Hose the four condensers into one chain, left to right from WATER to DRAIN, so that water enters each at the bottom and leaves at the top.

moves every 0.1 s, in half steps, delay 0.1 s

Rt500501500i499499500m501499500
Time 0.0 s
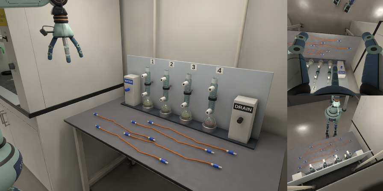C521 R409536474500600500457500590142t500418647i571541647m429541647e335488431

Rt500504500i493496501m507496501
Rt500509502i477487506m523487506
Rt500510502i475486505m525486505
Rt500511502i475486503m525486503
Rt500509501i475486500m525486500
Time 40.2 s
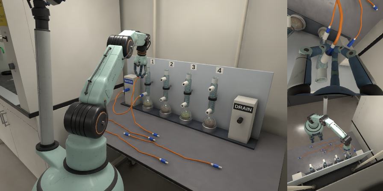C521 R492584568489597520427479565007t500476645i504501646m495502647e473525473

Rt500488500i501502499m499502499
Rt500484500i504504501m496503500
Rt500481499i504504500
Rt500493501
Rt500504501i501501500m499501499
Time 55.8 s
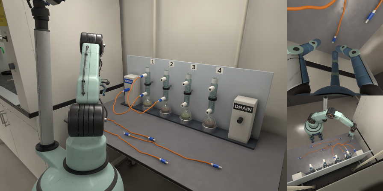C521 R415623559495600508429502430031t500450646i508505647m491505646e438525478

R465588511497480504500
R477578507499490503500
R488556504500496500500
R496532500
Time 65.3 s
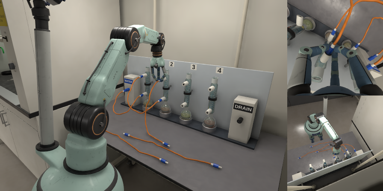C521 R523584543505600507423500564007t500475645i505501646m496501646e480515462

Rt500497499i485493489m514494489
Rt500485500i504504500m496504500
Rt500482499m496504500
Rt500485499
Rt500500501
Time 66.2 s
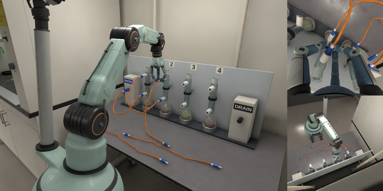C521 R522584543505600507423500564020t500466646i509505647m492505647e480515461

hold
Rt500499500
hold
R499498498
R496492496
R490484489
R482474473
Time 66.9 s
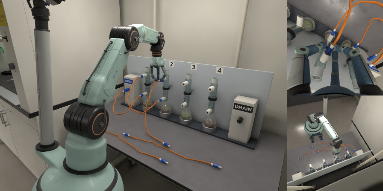C521 R521583542505600507423500564020t500466646i509505647m492505647e479514460

R475468454
R478476428500508500500
R484494410500518500500
R494518402500532500500
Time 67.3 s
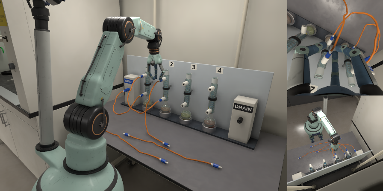C521 R517578528506600507427500568020t500466646i509505647m492505647e473502447

R505536406498544501500
R513548413500554500500
R515556417499558498500
R516560420499560498500
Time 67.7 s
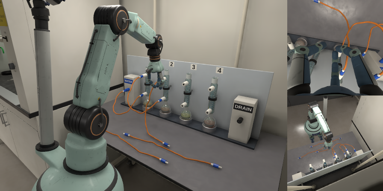C521 R519588508509599505458500591020t500466646i509505647m492505647e470496436

R518564424499560498500
R520568428499560498500
R521572429499560498500
R521576434499560498500
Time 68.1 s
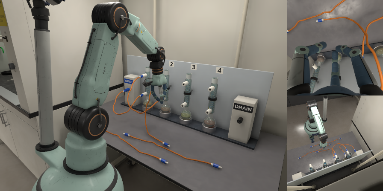C521 R523603491512599500502500600020t500466646i509505647m492505647e471495433

R521578438499560498500
R519582444499560498500
R517586449499560498500
R515588454499558498500
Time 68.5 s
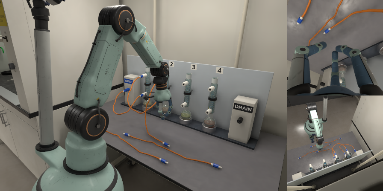C521 R527621479511599494546500589020t500466646i509505647m491505647e477499436

R514590462499554498500
R510582475499536498500
R506568486499520498500
R501550493
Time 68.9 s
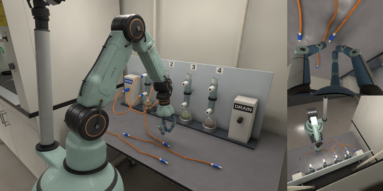C521 R530639472510599490570500572020t500466646i509505647m492505647e487506443

R498530496500502500500
R499512498
R500504500
hold
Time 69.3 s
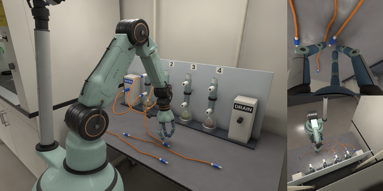C521 R529643472510599490570500571020t500466646i509505647m492505647e489508445

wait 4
R500508500
R501516502
R502530504
R502538504
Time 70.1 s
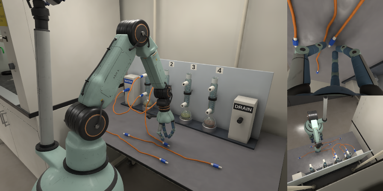C521 R530645472510599490570500571020t500466646i509505647m492505647e490511447

R501536502
R501528502
R501520502
R501516502
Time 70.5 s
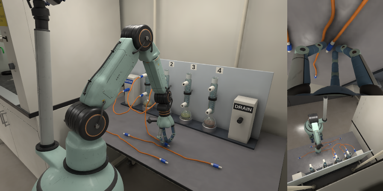C521 R530653473510599490570500571020t500466646i509505647m491505647e493515450

hold
hold
hold
Rt500504500i496498500m504497500
hold
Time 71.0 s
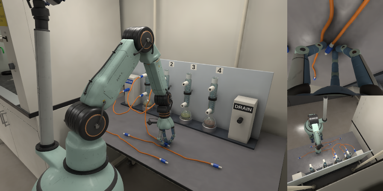C521 R530654473510599490570500571020t500466646i509505647m492505647e494515451

Rt500504500i496498500m505497500
Rt500504500i496498499
Rt500504500m503499499
Rt500504500
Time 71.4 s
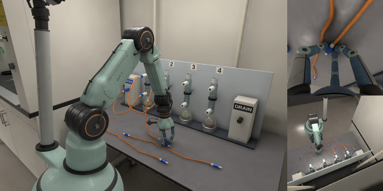C521 R530654473510599490570500571013t500471646i507503648m494502648e494515451

Rt500500501i497499499m504499498
Rt500512495i481490487m520490486
Rt500526487i467482470m534481469
Rt500536477i459478451m542477450
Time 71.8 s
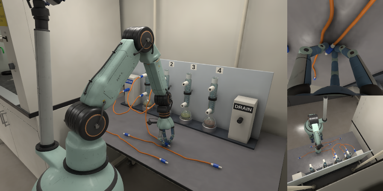C521 R530654473510599490570500571009t500474646i506501647m495501647e494515451

Rt500534479i459479453m541478452
Rt500534479i459479453
Rt500533480
hold
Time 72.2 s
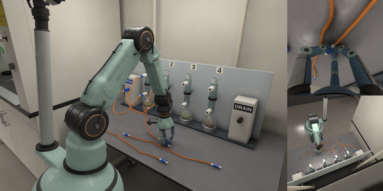C521 R530654473510599490570500571006t500476645i505501646m496500646e494515451

R501492502
R502480504
R505466511500494500500
R507456519498486501500
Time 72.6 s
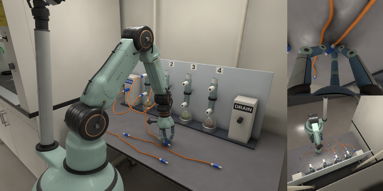C521 R530651473510599490570500572006t500476645i505501646m496500646e492513449

R507458523496472504500
R508464525494456505500
R510470524494444505500
R510472524491438504500
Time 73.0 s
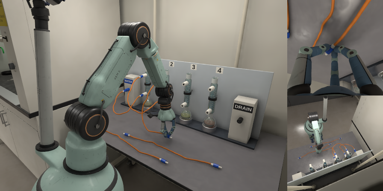C521 R532643478510599489549504587006t500476645i505501646m496500646e489511448

R509474527489436505500
R510474529490436503500
R512472530489434501500
R512470532488436499500
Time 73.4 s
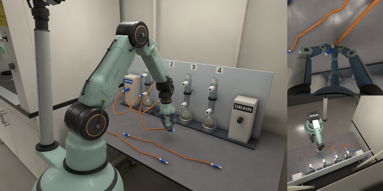C521 R534637484512598488504512599006t500476645i505501646m496500646e487510449

R513470536488436499500
R515468539490436498500
R518466545489436496500
R520464550490436494500
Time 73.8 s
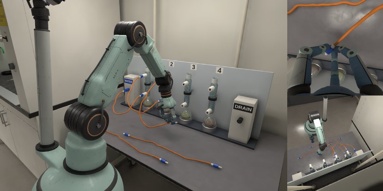C521 R538630492519597487457520588006t500476645i505501646m496500646e485510451

R523466556492438493500
R525468555493444495500
R528472551496460496500
R528480547498476496500
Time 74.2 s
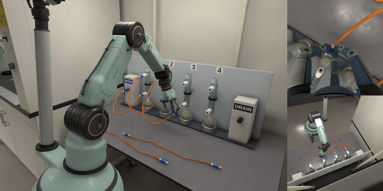C521 R543622504528596492425527560006t500476645i505501646m496500646e485511453

R522488536499488498500
R516496523
R508498512
hold
